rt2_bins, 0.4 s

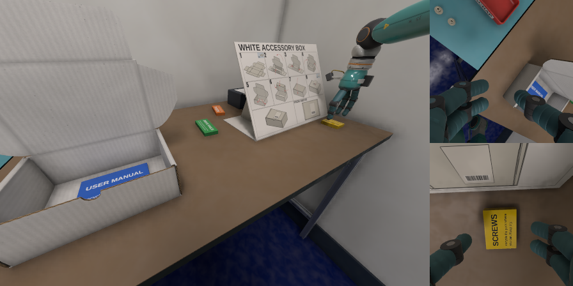R 422 -680 848, -1 -1 -100, 4 -100 1, 67, tips 0 -43 146, 12 41 147, -12 41 146. L 397 339 1030, 30 -30 -90, 57 -70 42, 29, tips 0 23 146, 12 -22 146, -12 -22 146. Base. Head -28 33. Camera 186 -42 1045, 74 -39 -55, -47 -88 0

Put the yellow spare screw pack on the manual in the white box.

0 129 129 113 128 128 128 119 128 128 128 128 128 128 128 128 128 128 128 128 128 128 128 197 128 128 128 128 128 128 128 128 128 128 128 128 128 128
